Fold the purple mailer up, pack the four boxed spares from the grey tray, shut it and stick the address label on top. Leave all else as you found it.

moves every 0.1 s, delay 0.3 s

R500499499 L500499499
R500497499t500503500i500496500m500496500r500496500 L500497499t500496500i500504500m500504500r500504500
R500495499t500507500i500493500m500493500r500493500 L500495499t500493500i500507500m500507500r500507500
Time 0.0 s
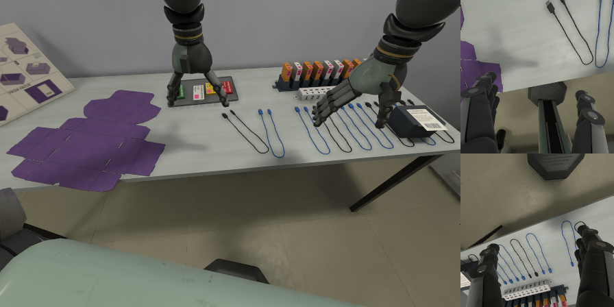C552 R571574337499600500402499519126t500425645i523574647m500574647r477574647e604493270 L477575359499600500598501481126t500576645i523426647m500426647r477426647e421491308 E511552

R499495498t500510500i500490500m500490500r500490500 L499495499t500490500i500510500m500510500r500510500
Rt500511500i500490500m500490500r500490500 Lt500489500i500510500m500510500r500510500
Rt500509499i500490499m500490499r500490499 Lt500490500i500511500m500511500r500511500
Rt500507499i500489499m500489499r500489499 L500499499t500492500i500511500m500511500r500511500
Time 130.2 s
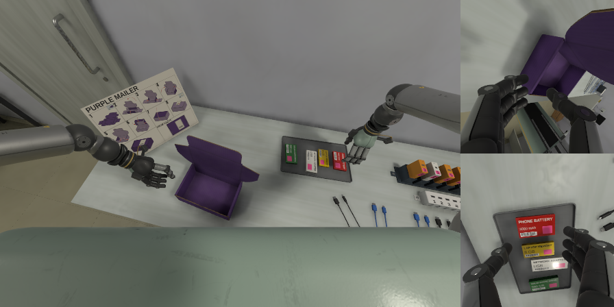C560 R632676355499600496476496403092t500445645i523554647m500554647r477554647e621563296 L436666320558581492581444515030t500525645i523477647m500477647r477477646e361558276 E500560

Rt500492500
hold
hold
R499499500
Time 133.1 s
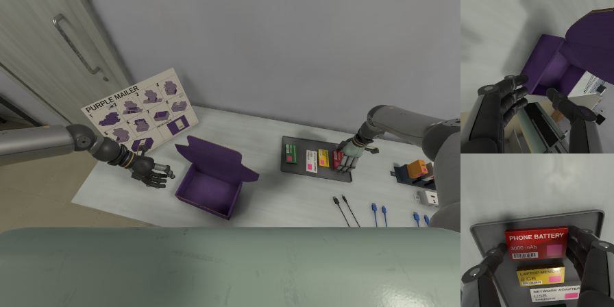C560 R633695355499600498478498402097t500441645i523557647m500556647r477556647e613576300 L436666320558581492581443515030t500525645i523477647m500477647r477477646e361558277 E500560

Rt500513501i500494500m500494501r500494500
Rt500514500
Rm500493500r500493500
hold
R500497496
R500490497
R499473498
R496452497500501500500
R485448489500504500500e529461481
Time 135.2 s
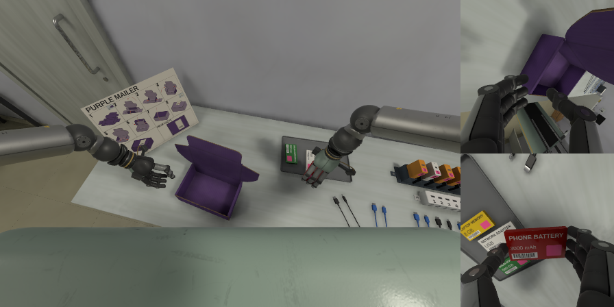C560 R577671323497600497432496427095t500442645i523556647m500555646r477555647e629562287 L436667320558581492581443515030t500525645i523477647m500477647r477477646e361558277 E500560

R444496468500515501500
R445497468499515500500e465515533
R444497468499515500500e457517535
R444496472500516501500e448509537
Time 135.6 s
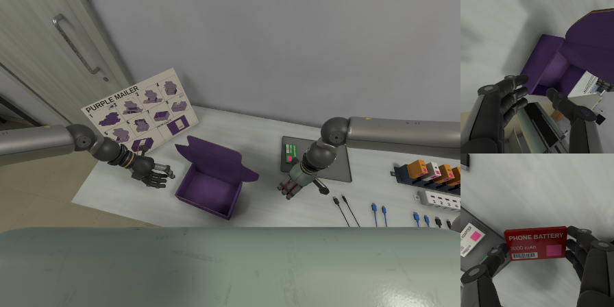C560 R556670312497600499419497442095t500442645i523556647m500555646r477555647e620568296 L436667320558581492581443515030t500525645i523477647m500477647r477477646e362558277 E500560

R442497476500518501500e437500541
R442497488500520500500e430496538
R442497504500522500500e431490530
R441497516499524500500e436490521
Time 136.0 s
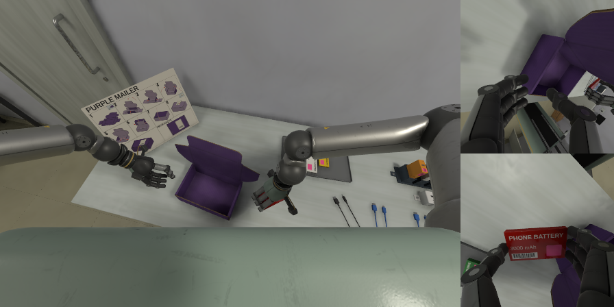C560 R530669299496600499407496462095t500442645i523556647m500555646r477555647e597572313 L436667320558581492581443515030t500525645i523477647m500477647r477477646e362558277 E500560

R442497524500525501500e444496512
R444498526500525501500e448494508
R444499526500525501500e445495504
R449510524500522501500e451506498
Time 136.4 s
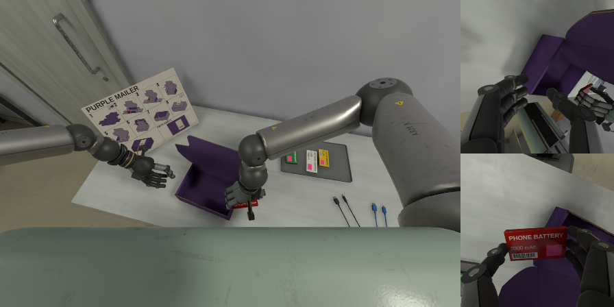C560 R505669302497600500400497495095t500442645i523556647m500555646r477555647e569570323 L437667320558581492581443515030t500525645i523477647m500477647r477477646e362558277 E500560

R458529519500518501500e459520492
R475546512501512501500e472533487
R490557505501505501500e484540484
R501550500
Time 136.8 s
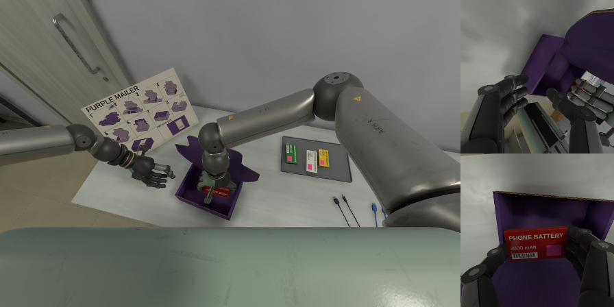C560 R480674314497600500406497533095t500442645i523556647m500555646r477555647e548572322 L437667320558581492581443515030t500525645i523477647m500477647r477477646e362558277 E500560

R503528499
R503511498
R502505498
R501502499501500500500t500507501i500497501m500497501r500497501
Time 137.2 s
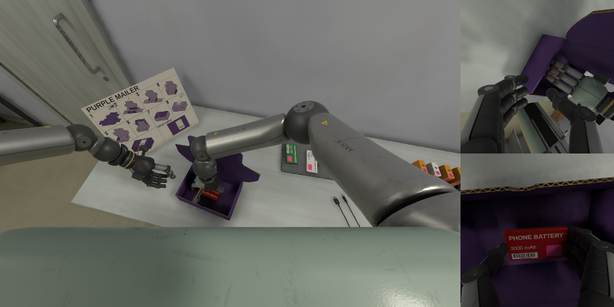C560 R477693315496600501407496537095t500442645i523556647m500555646r477555647e543585317 L437667320558581492581443515030t500525645i523477647m500477647r477477646e362558277 E500560

Rt500499500i500500501m500500501r500500501
Ri500501500m500501500r500501500
Rt500499500
Rt500499500i500501500m500501500r500501500
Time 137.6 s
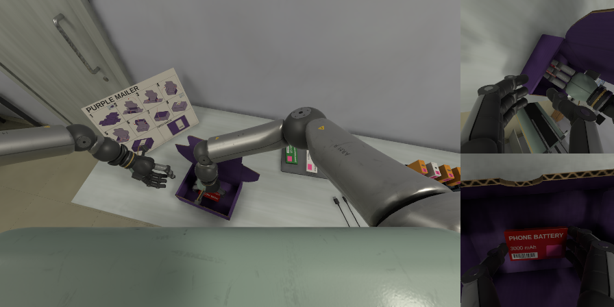C560 R477695315496600502407496537096t500442645i523557647m500556647r477556647e543586317 L437667320558581492581443515030t500525645i523477647m500477647r477477646e362558277 E500560

Rt500499500
Rt500495500i500505500m500505500r500505500
Rt500496500
Ri500502500
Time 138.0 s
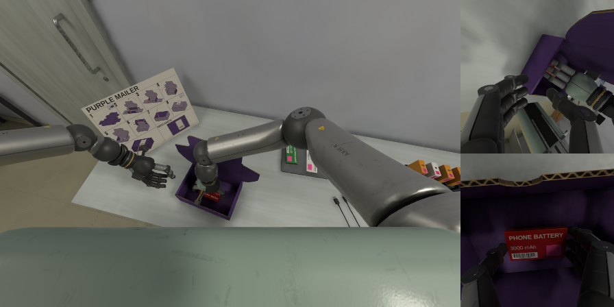C560 R477695315496600502407496537099t500440645i523558647m500557647r477557647e543586317 L437667320558581492581443515030t500525645i523477647m500477647r477477646e362558277 E500560

Rm500501500
hold
hold
hold
hold
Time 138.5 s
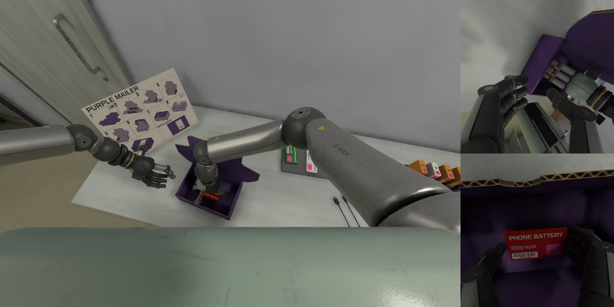C560 R477695315496600502407496537108t500436645i523561647m500562647r477561647e543586317 L437667320558581492581443515030t500525645i523477647m500477647r477477646e362558277 E500560

hold
R502499499
R503499498
hold
R501500499
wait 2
R501472499i500501500m500501500r500501500
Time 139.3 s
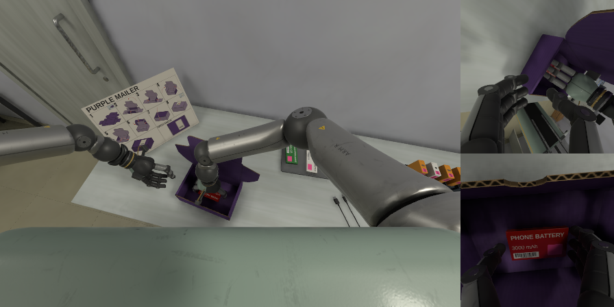C560 R477695315496600502407496537108t500436645i523561647m500562647r477561647e544586317 L437667320558581492581443515030t500525645i523477647m500477647r477477646e362558277 E500560

R503446498t500499501i500502500r500502500
R510438496500502500500m500502500e516467515
R521447490500505500500e519467513
R537464482500508500500t500498500i500502500m500502500r500502500e530469511
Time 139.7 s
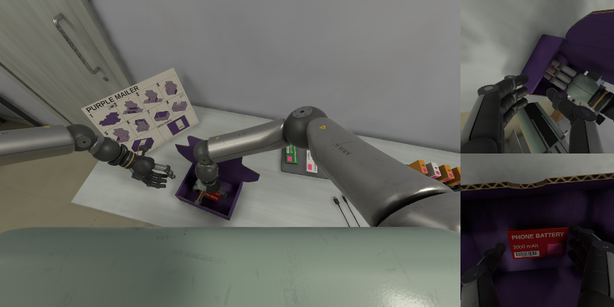C560 R477687315496600502407495537108t500436645i523562647m500562647r477562647e547580319 L437667320558581492581443515030t500525645i523477647m500477647r477477646e362558277 E500560

R551484475499511500500e537478506
R558495472499513500500m500502500r500502500e543489501
R558500473500513500500t500498500i500501500e546499496
R559501473500514499500i500501500r500501500e550504492
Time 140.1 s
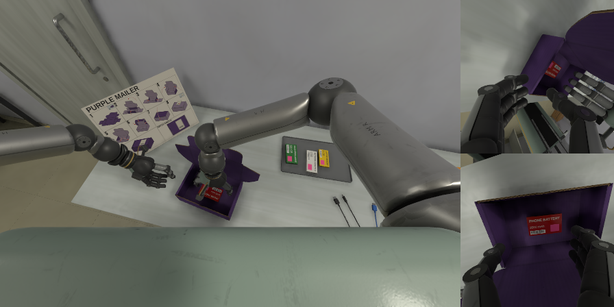C560 R492668308496600502412495548112t500434645i523564647m500564647r477564647e560568324 L437667320558581492581443515030t500525645i523477647m500477647r477477646e362558277 E500560

R559501475499516499500i500501500m500501500r500501500e552502488
R560501484499522500500t500498500i500503500m500502500r500503500e559498482
R562501496499530500500i500502500r500502500e566495474
R556501515500532500500t500497500i500503500m500503500r500503500e562492470
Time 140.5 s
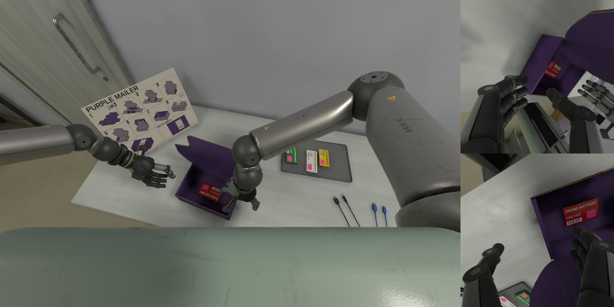C560 R517668297497600503424495565116t500432645i523566647m500566647r477566647e581568321 L437666320558581492581443515030t500525645i523477647m500477647r477477646e362558277 E500560

R550503531500531500500t500499500i500501500m500501500r500501500e552488470
R543504544500525500500t500497500i500502500m500502500r500502500
R534504551500517500500t500499500r500501500
R531505555500514500500t500498500i500502500m500502500r500502500
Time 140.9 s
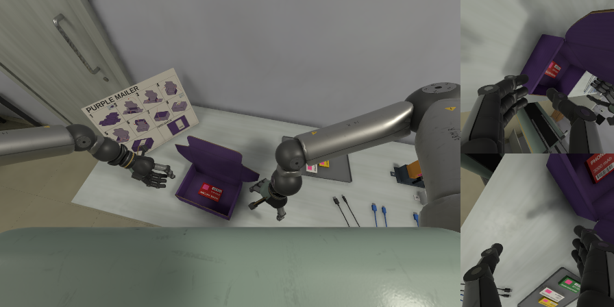C560 R539669301498600504457495590121t500430645i523569647m500569647r477569647e608564309 L436667320558581492581443515030t500525645i523477647m500477647r477477646e362558277 E500560

R529506554500513500500
R530506555500513500500t500498500i500501500m500501500e500495501
R529505555501512500500i500501500m500501500r500501500
R529504556501513499500m500501500r500501500
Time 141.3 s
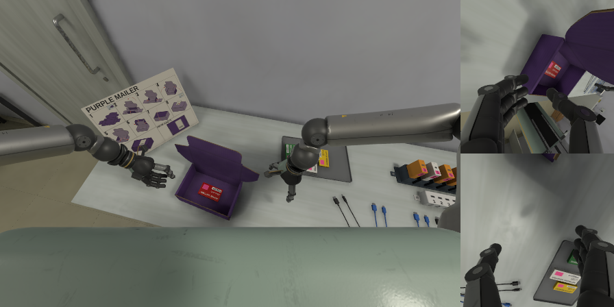C560 R556672326499600504485496599125t500428645i523571647m500571646r477571647e616562302 L436667320558581492581443515030t500525645i523477647m500477647r477477646e362558277 E500560

R529505554500513499500t500499500i500501500m500501500r500501500
R530505554501513500500t500499500i500501500m500501500r500501500e483503514
R528504551501512500500
R517502532501507500500
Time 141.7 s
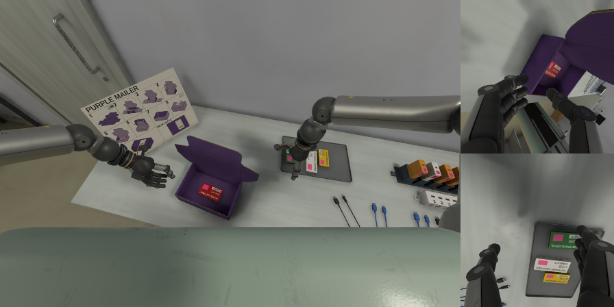C560 R568674350500600503504497600126t500426645i523572647m500572646r477572646e613561305 L436666320558581492581443515030t500525645i523477647m500477647r477477646e361558277 E500560

R505500509
R501499499
hold
hold
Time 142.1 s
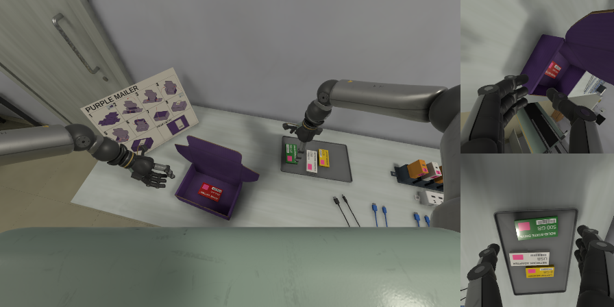C560 R576676365500600503516497599126t500425645i523573647m500573646r477573646e608562308 L436666319558581492581443515030t500525645i523477647m500477647r477477646e361558276 E500560

hold
hold
R499500500
hold
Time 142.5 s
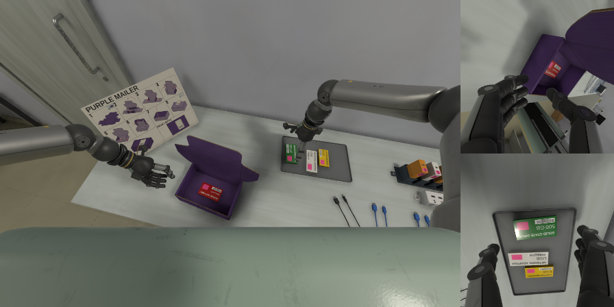C560 R576675365500600504516496599126t500425645i523573647m500573646r477573646e608562309 L436666320558581492581443515030t500525645i523477647m500477647r477477646e361558277 E500560

hold
R501499498
hold
R500508499t500503500i500497500m500497500r500497500
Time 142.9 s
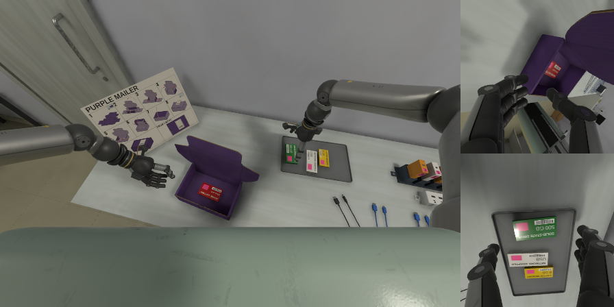C560 R576676365500600504515496599126t500425645i523573647m500573646r477573646e607562309 L436666320558581492581443515030t500525645i523477647m500477647r477477646e361558276 E500560

R498524499500499500500t500504502i500498501m500497501r500498501
R498536498t500501500i500499500m500498500r500499500
R499539498500499499500t500502500i500497500m500498500r500498500
R500532498t500503501i500498501m500498501r500497501
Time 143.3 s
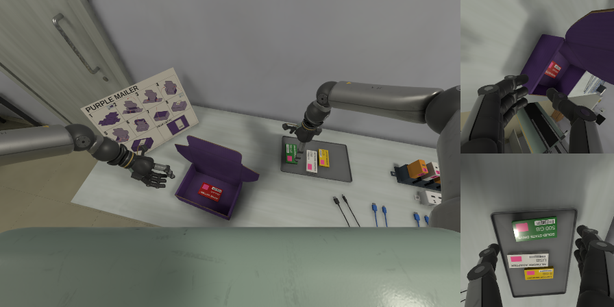C560 R575683365500600504515496599125t500428645i523571647m500570647r477571647e606565310 L436666320558581492581443515030t500525645i523477647m500477647r477477646e361558277 E500560

R500520499t500500499i500500499m500499500r500499500e487512503
R501509499t500499500i500501500
Rt500504501i500498500m500497500r500498500
Rt500511503i500495501m500495501r500495501
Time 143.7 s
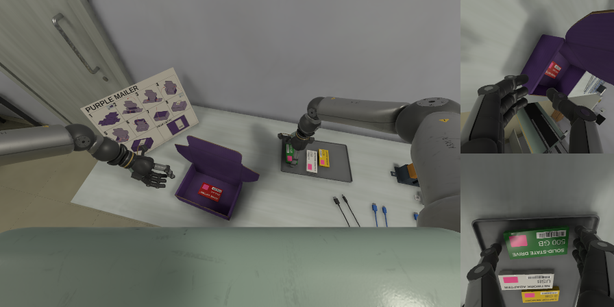C560 R575695365501600503514497599122t500429645i523570647m500569647r477569647e600574311 L436667320558581492581443515030t500525645i523477647m500477647r477477646e361558276 E500560

Rt500514504i500493502m500494502r500494502
Rt500511502i500495501m500496501r500496501
Rt500512503i500496501m500496501r500496501
hold
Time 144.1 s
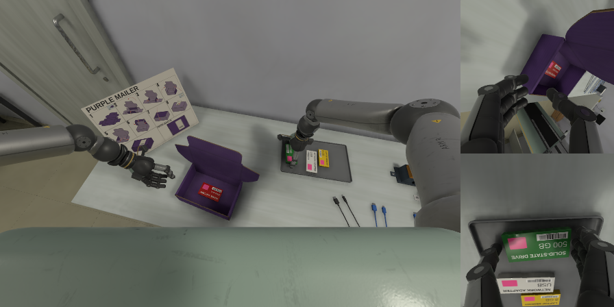C560 R575695365501600502514497599116t500431646i523566648m500565648r477565648e599574311 L436667320558581492581443515030t500525645i523477647m500477647r477477646e362558277 E500560

Rt500511502i500498500m500497500r500497500
Rt500509502m500499500r500499500
Rt500511502i500498500m500498500r500498500
Rt500512501i500498500m500498500r500498500
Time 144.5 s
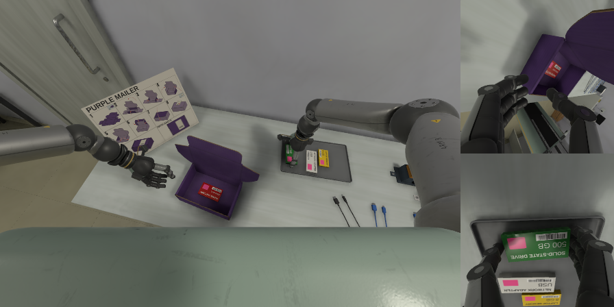C560 R575695364501600502514498599109t500434647i523562649m500561648r477561649e599574312 L436667320558581492581443515030t500525645i523477647m500477647r477477646e362558277 E500560

Ri500498500m500497500r500497500
Rt500512501i500497500m500496500
Rt500512501i500497500m500495500r500496500
Rt500513502i500497500r500496500
Rt500514502i500497500m500495500r500496500
R501501500i500496500r500495500
R501497500t500515501m500495500
R501491500i500496500m500494500
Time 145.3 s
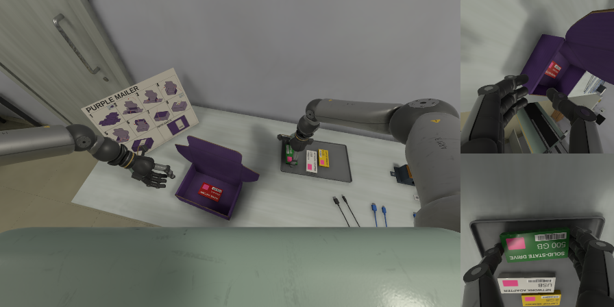C560 R575695365501600502514498599106t500435646i523559648m500559648r477560648e599574312 L436667320558581492581443515030t500525645i523477647m500477647r477477646e362558277 E500560

R500475499i500495500r500494500
R499455496501499500500i500493500m500491501r500492501
R494450485500497500500e521469494
R484460467500493500500e522474490
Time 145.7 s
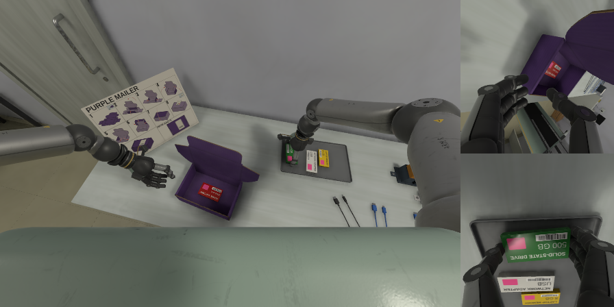C560 R575692364501600503514497599105t500438645i523561647m500561647r477561647e602571310 L436667320558581492581443515030t500525645i523477647m500477647r477477646e362558276 E500560

R477477453500490500500e518486489
R473488447499488500500e514494490
R473494445499487500500e509498493
R473496445499488500500e505500496
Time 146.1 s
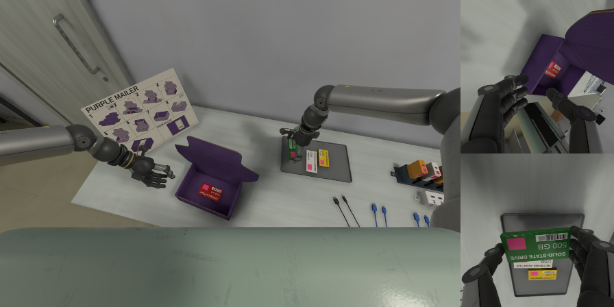C560 R568674352501600505504495600105t500437645i523560647m500560647r477560647e612561306 L436667320558581492581443515030t500525645i523477647m500477647r477477646e361558277 E500560

R472495444499488501500e501503498
R472496445499487500500e498505502
R472496445500487500500e492506506
R472496446500488500500e486506511
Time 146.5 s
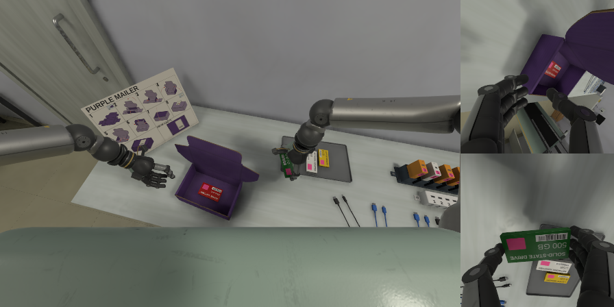C560 R558672332500600504488496599105t500437645i523560647m500560647r477560647e615560303 L436666320558581492581443515030t500525645i523477647m500477647r477477646e362558277 E500560

R468496448499484500500
R462496454499478500500
R455497466499473500500
R447499481499468500500e441510529
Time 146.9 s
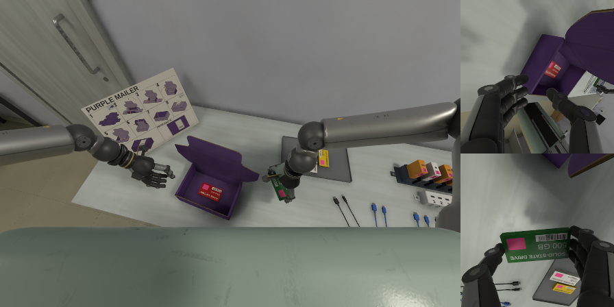C560 R545670308499600504468496595105t500437645i523560647m500560647r477560647e609564308 L436667320558581492581443515030t500525645i523477647m500477647r477477646e362558277 E500560

R442499496499469500500e436505526
R442498511500476500500e440499520
R443498519500483501500e446498513
R445498523500486501500e451499508
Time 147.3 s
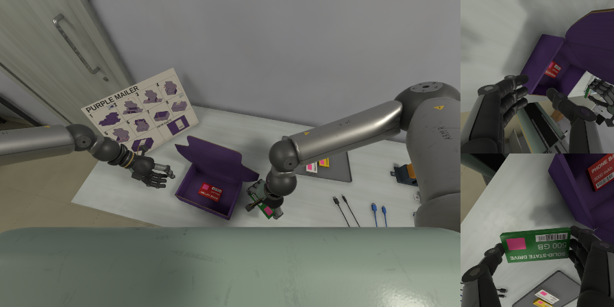C560 R524669296498600502431497573105t500437645i523560647m500560647r477560647e584568320 L436667320558581492581443515030t500525645i523477647m500477647r477477646e362558277 E500560

R446498525500487500500e452497506
R446498526500488500500e451496503
R450508524501490501500e454503498
R458524520501491501500e460512494
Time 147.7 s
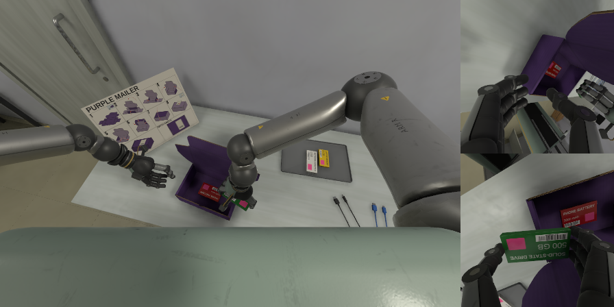C560 R499669305497600501415497552105t500437645i523560647m500560647r477560647e562567324 L437667320558581492581443515030t500525645i523477647m500477647r477477646e362558277 E500560

R472540513500493501500e469523490
R489552506e481531488
R500546501501500501500
R503529498
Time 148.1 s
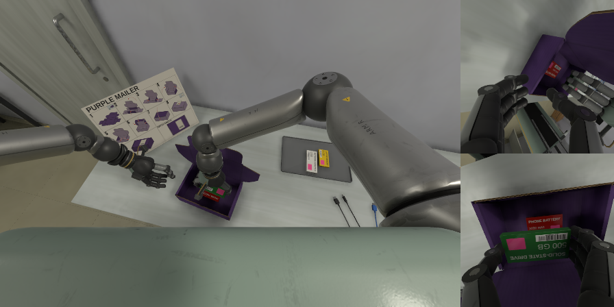C560 R478679315497600500407498538105t500437645i523560647m500560647r477560647e544572322 L437667320558581492581443515030t500525645i523477647m500477647r477477646e363558277 E500560

R503511499
R502504499
R501502499t500506501i500497501m500496501r500497501
Rt500501500i500500501m500500501r500500501
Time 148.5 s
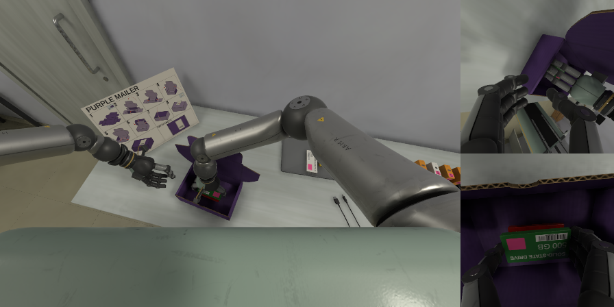C560 R477693315497600501407497537105t500437645i523560647m500560647r477560647e541580318 L437666320558581492581443515030t500525645i523477647m500477647r477477646e362558277 E500560

Rt500499500i500501500m500501500r500501500
hold
Rt500499501i500501500m500501500r500501500
Rt500499500
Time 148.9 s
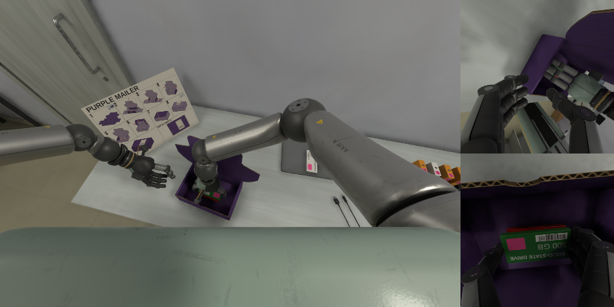C560 R477693316497600501407497537107t500436645i523561647m500561647r477561647e541581318 L437667320558581492581443515030t500525645i523477647m500477647r477477646e362558277 E500560

Rt500496500i500504500m500504500r500504500
Ri500504500
Rm500503500
Rt500499500
Rm500501500
hold
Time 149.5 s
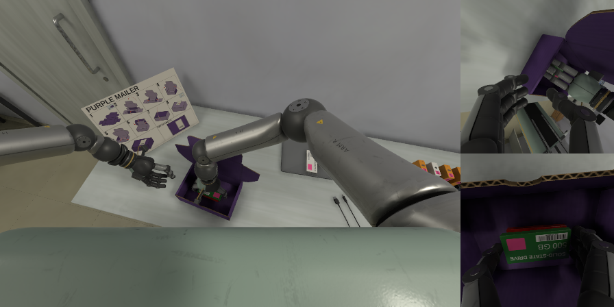C560 R477693315497600501407497538117t500431645i523566647m500566647r477566647e541581318 L437667320558581492581443515030t500525645i523477647m500477647r477477646e362558277 E500560

Rr500501500
hold
hold
hold
Rt500501500
R502499499
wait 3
R501472499t500499500i500501500m500501500r500501500
R503446498500501500500t500498500i500502500m500502500e510468513
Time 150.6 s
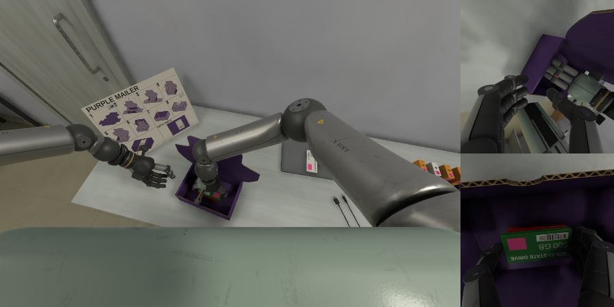C560 R477693315497600501407497538117t500432645i523566647m500566647r477567647e542581318 L437667320558581492581443515030t500525645i523477647m500477647r477477646e362558277 E500560

R515441493501505500500e520465514
R529452485500509500500e530475510
R543471479500515500500e541487506
R555488474500519500500i500499500m500499500
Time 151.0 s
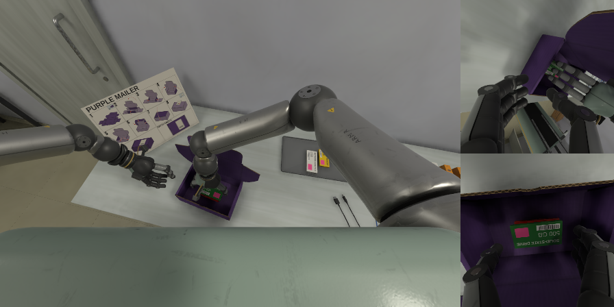C560 R482673313496600502409496542120t500430645i523568647m500568647r477568647e547570323 L437666320558581492581443515030t500525645i523477647m500477647r477477646e362558277 E500560

R559498471499520500500
R560500471499520500500
R560501475500520499500e551503490
R561502482500520499500t500501500r500499500e555498486
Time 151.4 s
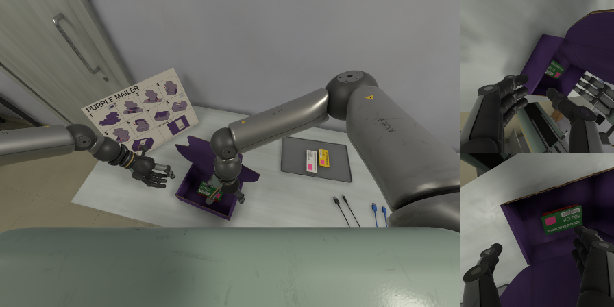C560 R501668304497600503422496562120t500430645i523567647m500568647r477568647e567568323 L437667320558581492581443515030t500525645i523477647m500477647r477477646e362558277 E500560

R560502499500519500500e562493479
R558503516499517500500
R555504528499515500500
R553504534500514500500t500501500m500499500
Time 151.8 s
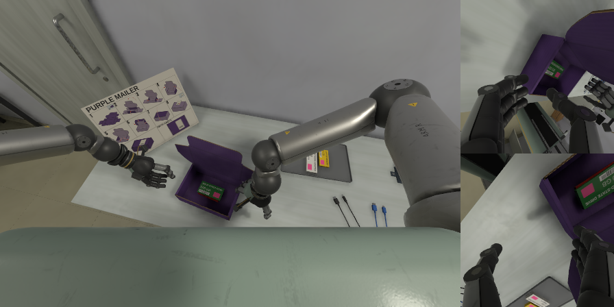C560 R530670299498600504446496584119t500431645i523567647m500567647r477567647e592568317 L437667320558581492581443515030t500525645i523477647m500477647r477477646e362558277 E500560

R551503536500514500500
R552503536500514499500e532487474
R552503537500513499500e526489477
R551504536501513500500i500499500r500499500e520491480
